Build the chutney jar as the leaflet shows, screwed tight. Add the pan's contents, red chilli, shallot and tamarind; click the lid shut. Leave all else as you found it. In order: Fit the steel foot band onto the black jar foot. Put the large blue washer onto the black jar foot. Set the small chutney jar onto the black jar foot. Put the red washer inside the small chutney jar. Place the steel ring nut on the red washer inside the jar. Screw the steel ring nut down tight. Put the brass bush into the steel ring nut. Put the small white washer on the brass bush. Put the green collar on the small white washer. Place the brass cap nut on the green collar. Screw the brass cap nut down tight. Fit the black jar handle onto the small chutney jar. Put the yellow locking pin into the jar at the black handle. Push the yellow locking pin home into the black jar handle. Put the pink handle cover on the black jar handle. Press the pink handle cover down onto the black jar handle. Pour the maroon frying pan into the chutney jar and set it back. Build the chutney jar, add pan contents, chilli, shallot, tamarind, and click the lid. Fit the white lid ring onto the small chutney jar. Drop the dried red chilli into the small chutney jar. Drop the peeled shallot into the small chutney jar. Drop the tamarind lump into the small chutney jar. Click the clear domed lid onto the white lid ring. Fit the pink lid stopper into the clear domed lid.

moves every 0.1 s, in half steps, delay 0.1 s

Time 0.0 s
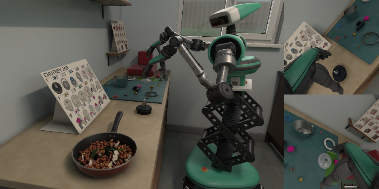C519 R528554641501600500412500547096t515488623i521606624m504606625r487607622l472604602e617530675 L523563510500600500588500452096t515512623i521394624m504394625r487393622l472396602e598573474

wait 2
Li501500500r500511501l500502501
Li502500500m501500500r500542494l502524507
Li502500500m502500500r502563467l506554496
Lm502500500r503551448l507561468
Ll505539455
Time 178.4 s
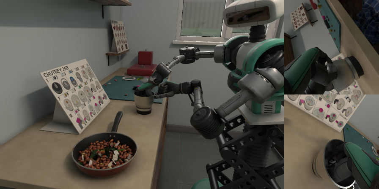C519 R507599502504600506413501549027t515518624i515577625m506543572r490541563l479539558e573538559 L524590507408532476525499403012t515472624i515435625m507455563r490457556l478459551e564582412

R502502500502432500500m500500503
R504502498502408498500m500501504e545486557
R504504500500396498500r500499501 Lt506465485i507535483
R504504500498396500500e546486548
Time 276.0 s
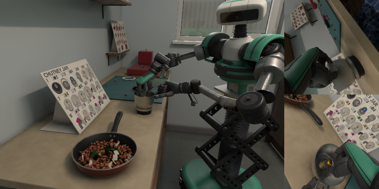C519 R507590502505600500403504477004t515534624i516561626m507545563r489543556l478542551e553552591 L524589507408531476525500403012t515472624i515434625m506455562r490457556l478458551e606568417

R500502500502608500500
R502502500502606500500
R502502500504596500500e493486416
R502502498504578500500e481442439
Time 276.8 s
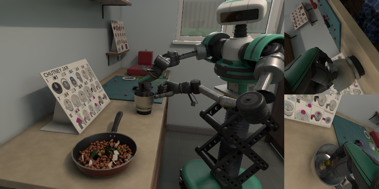C519 R508590502503600496432505573004t515533624i516560626m507545563r489543556l478542551e549547567 L524589506408531476525500403012t515472624i515434625m506455562r490457556l478458551e606568417

Rt502509497i501491497
Rt499500500i500500501e496488500
Rt500499500i500501500
Rt500499500i500501500
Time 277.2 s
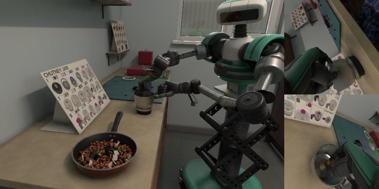C519 R508590502503600496432505573006t515532625i515562626m507545562r489543556l478542551e548546566 L524589506408532476525500403012t515472624i515434625m506455562r490457556l478458551e606568417

Rt500498500i500502499
Rt500498500i500503500
Rt500494500i499506500m500499504r500499502l501498502
Rt500496500r500498506l501497503
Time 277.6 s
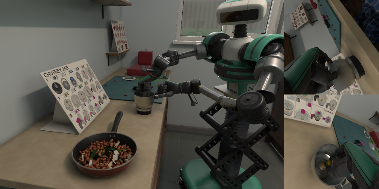C519 R508590502503600496432505573010t515529625i515564626m507545563r489543556l478542551e548545567 L524589506408532476525500403012t515472624i515434625m506455562r490457556l478458551e606568417

Ri500502500m499499508r500500505l501498505
Rm499500505r500499503
Rr500500502
Ri500499499m500500502r500500502l500500502
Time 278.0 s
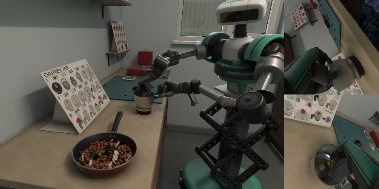C519 R508590502503600496432505573015t514526625i515568626m506544570r490541562l479539556e548545567 L524589506408532476525500403012t515472624i515434625m506455562r490457556l478458551e606568417

R500502500502484502500m500500502r500500502e497488512
R500506500506456505500m500500502r500500502l500500502
R498506500505426508500m500500502r500500502e495482561
R500504500502406504500m500500502l501500502
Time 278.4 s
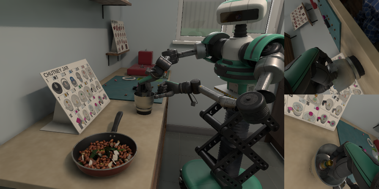C519 R507591502501600500418501557014t514526625i515567625m506544572r490541564l478539558e548544569 L524589506408532476525500403012t515471624i515434625m506455562r490457556l478458551e606568417

R500500502500396500500m500500502r500499501
R500498502498394498500
R500498500498394498500r500499501
R500500500498392498500
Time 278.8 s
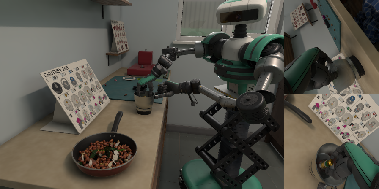C519 R507591502501600501401501485014t514526625i515567625m506543574r490540566l479539560e549541588 L524589506408532476525500403012t515472624i515434625m506455562r490457556l478458551e606568417

R500500500498394500500
R500498500496402500500
R498496500496406498500e506490520
R498496500498406498500
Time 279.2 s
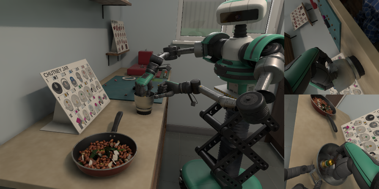C519 R507591502500600501437501422014t514526625i515567625m506543574r490540566l479539560e553540600 L524589506408532476525500403012t515472624i515434625m506455562r490457556l478458551e606568417

R498496498498406498500
R500498498498404498500
R498498498498400498500
R498498498498396498500
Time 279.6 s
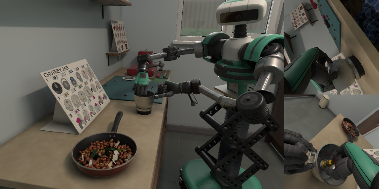C519 R507591502500600501502501400014t514526625i515567625m506543574r490540566l479539560e551541596 L524589506408532476525500403012t515472624i515434625m506455562r490457556l478458551e605568417

R500498498498394498500
R502498498498402500500e484484397
R502496498500418500500
R500496500502448500500
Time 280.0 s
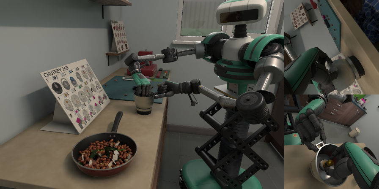C519 R507591501500600499568500427014t514526625i515567625m506543574r490540566l479539560e547542577 L524589506408532476525500403012t515471624i515434625m506455562r490457556l478458551e605568417

R500500502502478500500
R500500502
hold
Rt501503500
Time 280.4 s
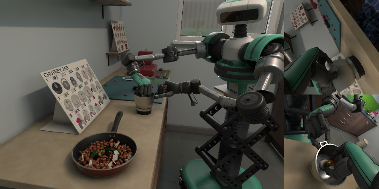C519 R507591501500600500579500438014t514526625i515567625m506543574r490540566l479539560e547540568 L524589507408532476525500403012t515472624i515434625m506455562r490457556l478458551e606568417

Rt501506500i500496500
hold
Rt500505500i500496500
Rt500505500i500496500
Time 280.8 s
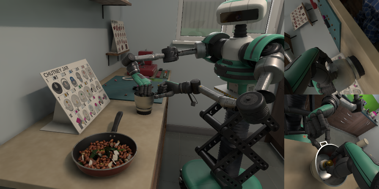C519 R507591501500600500579500438008t515530625i515564625m506543574r490540566l479539560e547540568 L524589506408532476525500403012t515471624i515434625m506455562r490457556l478458551e606568417

Rt500500499i500496500
Ri500498500
Rt500508498i500495499m500500499r500500499l500500499
Rt501515496i502489496m500500497r500500497l500500498
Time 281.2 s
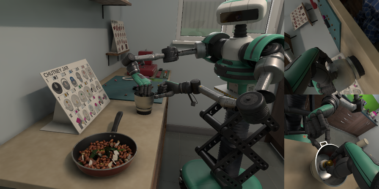C519 R507591501500600500579500438007t515530624i515562626m506543574r490540566l479539560e547540568 L524589506408532476525500403012t515471624i515434625m506455562r490457556l478458551e606568417

Rt502520494i503484494l501500497
Rm500500497r500500497
Rm500500497r500500497l501501497
R500500500500502500500m500500497r500500497
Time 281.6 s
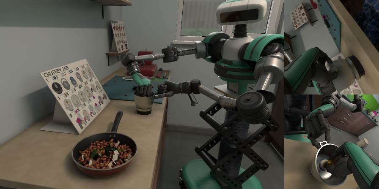C519 R507591501500600500579500438004t515533624i516561625m506544571r490540563l479539557e547540568 L524589506408532476525500403012t515471624i515434625m506455562r490457556l478458551e606568417

R500500500500524500500m500500497r500500497l500500498
R500502500500554500500m500500497r500501497l500500498
R500502502500582500500e510514600
R500502502500598500500m500500497r500501497l500501498
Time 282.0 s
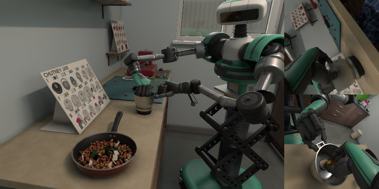C519 R507591501500600501560500420003t514533624i516560625m507544567r490540559l479539554e547541575 L524589506408532476525500403012t515471624i515434625m506455562r490457556l478458551e606568417

R502502502500604500500
R500502502500604502500
R500504500498598502500t505517495m500501498r500501499l500501499e517480563
R500504500498594500500
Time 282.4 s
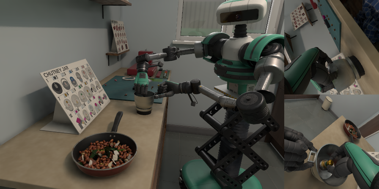C519 R507591502500600501489501401003t513534624i516561625m507544565r490541557l478540552e551542595 L524589506408532476525500403012t515471624i515434625m506455562r490457556l478458551e606568417

R500504502500592500500e508494521
R500504502500592502500r499501499l500501499
R500504500500594502500
R500504500502600502500
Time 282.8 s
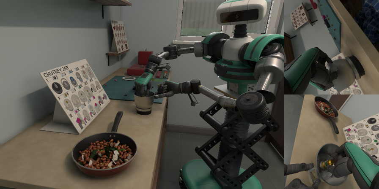C519 R507591502500600500430500429003t514534624i516561625m507545563r490542556l478542551e553539600 L524589506408532476525500403012t515471624i515434625m506455562r490457556l478458551e606568417

R500504500502606500500
R500504500502608502500e480512425
R498504502504608502500
R498502502504608500500t506516495r500501500e484510401
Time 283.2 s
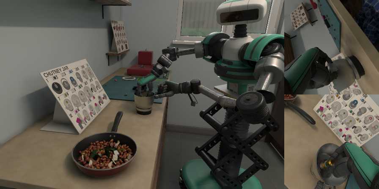C519 R507591501500600499400500496004t514534624i516561625m507545563r489542556l478542551e550542590 L524589506408532476525500403012t515471624i515434625m506455562r490457556l478458551e606568417

R500502500504606500500
R500502500504596500500e496502406
R500502500504580500500e498482424
R500502502504548500500
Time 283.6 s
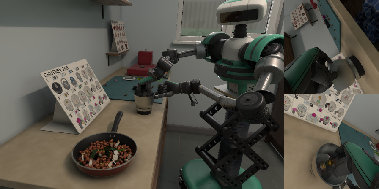C519 R507591501500600499423501563004t516534624i516561625m507545563r490543556l478542551e548544571 L524589506408532476525500403012t515471624i515434625m506455562r490457556l478458551e605568417

hold
Lt505465485i507536482
R500502502502500500500
hold
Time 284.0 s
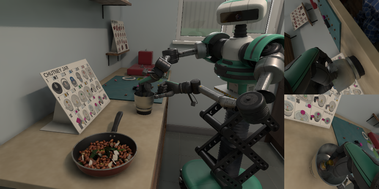C519 R508591501500600500432500573004t516534624i516561625m507545563r490543556l478542551e548542565 L524589506408532476525500403012t515472624i515434625m506455562r490457556l478458551e606568417

Rt502513496i501489497
Rt501504499i500496499e498490498
R498500502t500499500i500501500
Rt500498500
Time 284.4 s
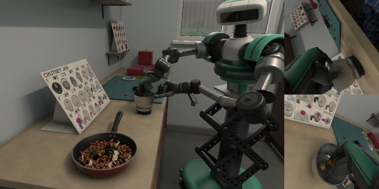C519 R508591501499600500432500573005t516533625i516561625m507545563r490543556l478542551e547541565 L524589506408532476525500403012t515472624i515435625m506455562r490457556l478458551e606568417

Rt500498500i500502500
Ri500502500
R500500500t501497500i500504500
Rt501497500i500502500
Rt500497500m500500501
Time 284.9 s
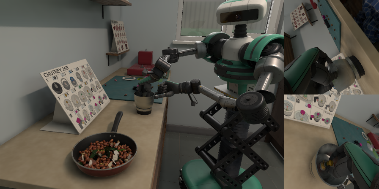C519 R507591502500600500432500573009t516530625i516564625m507545563r490543556l478542551e547540565 L524589506408532476525500403012t515472624i515435625m506455562r490457556l478458551e605568417

Rt499498500i499501500m500499505r500500503l500499501
R500500500500496500500m500500506r500498506l501498505e498490504
R500500502500470500500m500500506r500499504l501497505e494478527
R498498502500440498500i500501501r500498506l501498505
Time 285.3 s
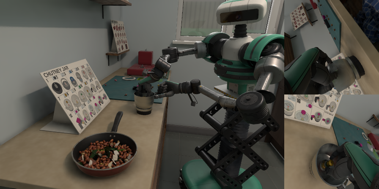C519 R507592501500600500429500571013t516527625i515566625m507544568r490542560l478540554e547540565 L524589506408532476525500403012t515472624i515435625m506455562r490457556l478458551e605568417

R498498502500414498500l500500503
R500500502500400498500m500500502r500498503l500501503
R502500502500394498500r500500502l501500502
R500500500500394498500m500500502
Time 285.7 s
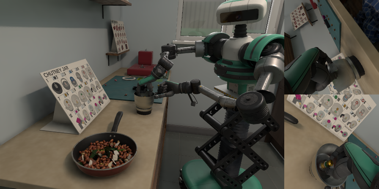C519 R507592502501600501401500514014t516527625i515568626m507544571r490540565l478540558e547536580 L524589506408532476525500403012t515472624i515435625m506455562r490457556l478458551e606568417

R500498500498392498500m500500502r500500501
R500500500498394498500l500500501e522490570
R500498500496400498500m499500502
R498498500496406498500
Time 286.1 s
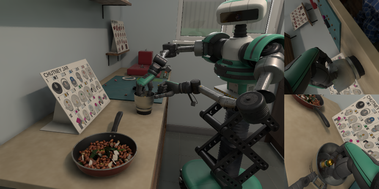C519 R507592502500600502419502441014t516527625i515567626m507544573r490540566l479539559e550535596 L524589506408532476525500403012t515472624i515435625m506455562r490457556l478458551e606568417

R498498498496410498500
R498498498498414498500
R500498498498414498500
R500498498498408498500
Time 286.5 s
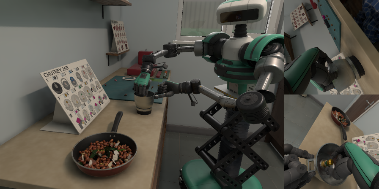C519 R507592502500600502471502404014t516526625i515567626m506544574r490540566l478539560e552535599 L524589506408532476525500403012t515472624i515435625m506455562r490457556l478458551e606568417

R500498498498404498500
R500498498498398498500e479508417
R500498498500396498500
R500496498500404500500
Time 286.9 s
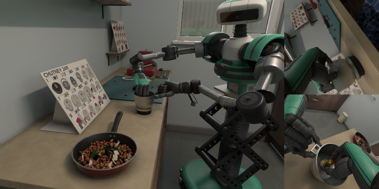C519 R507591502500600501541501409014t516526625i516567626m506544574r490540566l478539560e549539587 L524589507408532476525500403012t515472624i515435625m506455562r490457556l478458551e606568417

R502498498500420500500
R500498500500450500500
R500500502502480500500
hold
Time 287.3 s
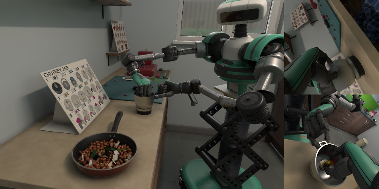C519 R507591501501600500579499438014t516526625i516567626m506544574r490540566l478539560e547538569 L524589506408532476525500403012t515472624i515435625m506455562r490457556l478458551e606568417

hold
hold
hold
Rt499506500i500493500
R500498500
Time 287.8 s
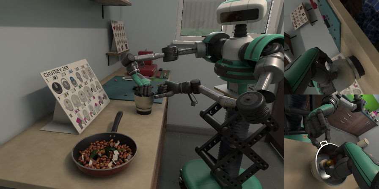C519 R507591501500600501579500438014t515527625i516567626m506544574r490540566l478539560e547538568 L524589506408532476525500403012t515472624i515435625m506455562r490457556l478458551e606568417

Rt500506499i500492499
Rt500506500i500497499
Rt501504499i501493498
Rt501510497i502487496m500500498r500500498l500500498
Rt501516494i503481493m500500497r500500497l501500497
Rt501517494i503480493
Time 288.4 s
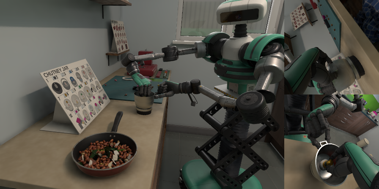C519 R507591501500600501579500438005t515532625i515562626m506544574r490540566l478539559e547538567 L524589506408532476525500403012t515472624i515435625m506455562r490457556l478458551e606568417

Rm500500497r500500497l501501497
Rt501514495i503483494m500500497r500500497
R500500500500514500500t501509498i502488497m500500497l500500498
R500500500500542500500t501507498i502490497m500500497r500500497l500500498e499504558
